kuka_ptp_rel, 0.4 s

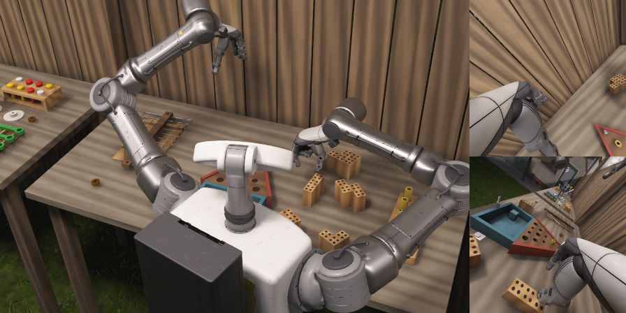R joints 89 35 -64 108 100 -60 -6, 525 123 112, 0 1 -100, -12 99 1, 26, tips 14 22 134, 16 81 135, 6 47 80, -11 43 71. L joints 76 90 -28 112 94 -98 43, 545 416 358, 0 0 -100, -100 0 0, 104, tips 9 10 133, 25 -112 135, 6 -113 135, -11 -113 131. Torso joints 581. Base. Camera -670 -598 1188, 62 51 -60, 62 -79 -4

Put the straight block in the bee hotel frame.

R: PTP_REL {A1 -2.06, A2 2.24, A3 -1.22, A4 2.79, A5 -3.18, A6 1.36, A7 2.34}
R: GRIP(25.2)
L: PTP_REL {A1 -0.04, A2 0.06, A3 0.03, A4 -0.03, A5 0.04, A6 0.04, A7 -0.06}
